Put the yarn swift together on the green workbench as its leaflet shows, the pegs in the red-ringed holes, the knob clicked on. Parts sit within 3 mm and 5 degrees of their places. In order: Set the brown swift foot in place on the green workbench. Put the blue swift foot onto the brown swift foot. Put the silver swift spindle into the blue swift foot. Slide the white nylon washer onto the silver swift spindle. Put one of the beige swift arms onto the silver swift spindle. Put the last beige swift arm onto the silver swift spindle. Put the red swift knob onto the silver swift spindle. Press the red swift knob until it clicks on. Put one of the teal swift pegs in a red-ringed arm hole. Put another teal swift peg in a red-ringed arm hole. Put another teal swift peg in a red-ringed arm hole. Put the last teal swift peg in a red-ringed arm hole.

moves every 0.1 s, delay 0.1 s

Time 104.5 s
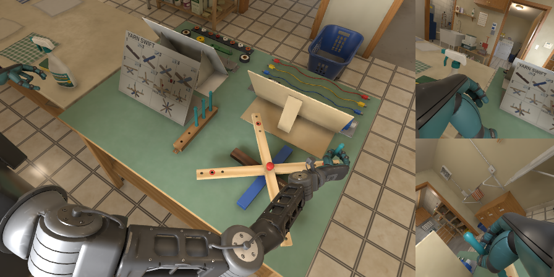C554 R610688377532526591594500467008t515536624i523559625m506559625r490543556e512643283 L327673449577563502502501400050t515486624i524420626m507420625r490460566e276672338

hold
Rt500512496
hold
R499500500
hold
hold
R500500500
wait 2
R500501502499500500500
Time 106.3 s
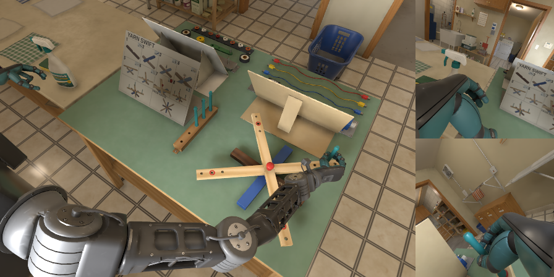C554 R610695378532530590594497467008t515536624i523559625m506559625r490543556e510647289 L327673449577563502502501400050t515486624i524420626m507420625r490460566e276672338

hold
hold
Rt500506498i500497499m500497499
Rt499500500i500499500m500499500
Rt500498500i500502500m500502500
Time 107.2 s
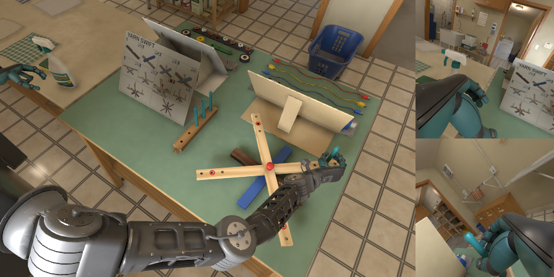C554 R610696378532530590594497467023t515528624i523566625m506567626r490542557e509648290 L327673449577563502502501400050t515486624i524420626m507420625r490460566e276672338

Rt500497500r500499506
Rr500499505
Rr500499504
R499499496r500499503
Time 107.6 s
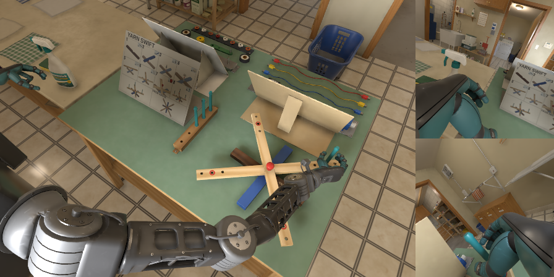C554 R610696378532530590594497467032t515523624i523570625m506570625r490541563e509648290 L327673449577563502502501400050t515486624i524420626m507420625r490460566e276672338

R496497489
R491493481500499500500r500500501
R482489476
R469487480500498500500
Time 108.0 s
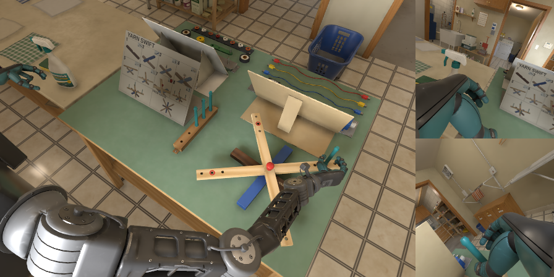C554 R607694373532529590595497467032t515523624i523570625m506570625r490540566e511646282 L327673449577563502502501400050t515486624i524420626m507420625r490460566e276672338

R454487492500495501500e506473459
R445486503501494501500e504473468
R441485507501494500500
R439485509501493500500
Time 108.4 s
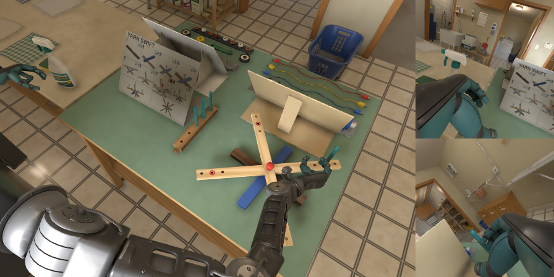C554 R586688370527529592596497473032t515523624i523570625m506570625r490540566e513635264 L327673449577563502502501400050t515486624i524420626m507420625r490460566e276672338

R439485509501493501500
R440485509501493501500
R441485510501493501500
R442488512501493500500
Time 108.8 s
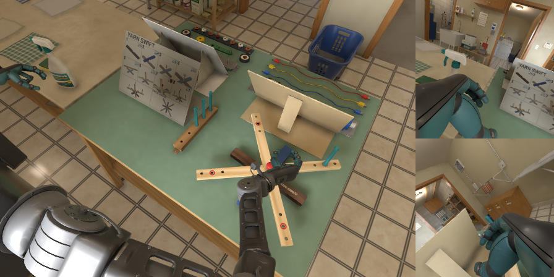C554 R560682373518529594598498482032t515523624i523570625m506570625r490540566e513628256 L327673449577563502502501400050t515486624i524420626m507420625r490460566e276672338

R443492516501493500500
R446497519502493501500
R449501522502493501500
R451507525501493500500
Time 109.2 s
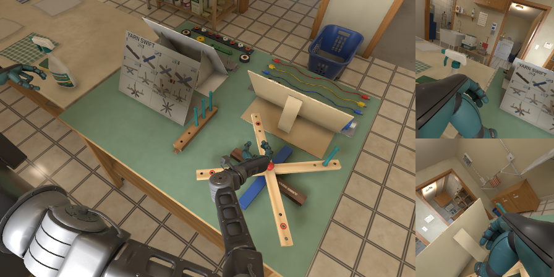C554 R536679380508528596600499492032t515523624i523570625m506570625r490540566e513628256 L327673449577563502502501400050t515486624i524420626m507420625r490460566e276672338

R453511529501493500500e498526521
R455516533501493501500
R459520537501492501500
R460525539501492501500
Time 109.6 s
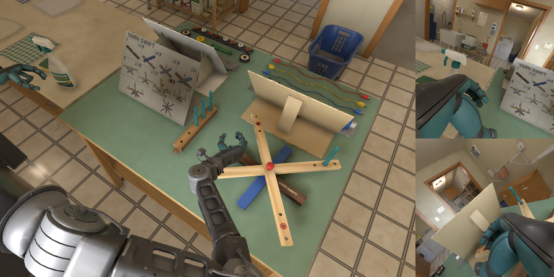C554 R515684393498527596600500502032t515523624i523570625m506570625r490540566e512639264 L327673449577563502502501400050t515486624i524420626m507420625r490460566e276672338

R461526541501493500500
R463527541500493500500
R464527540500493501500e482527537
R468524535501494501500e483522534
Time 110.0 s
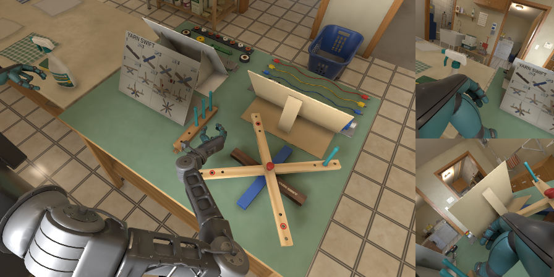C554 R500694408489526596599500511032t515523624i523570625m506570625r490540566e506655279 L327673449577563502502501400050t515486624i524420626m507420625r490460566e276672338

R473520529501495500500
R480515521500496500500
R487510514
R494505508
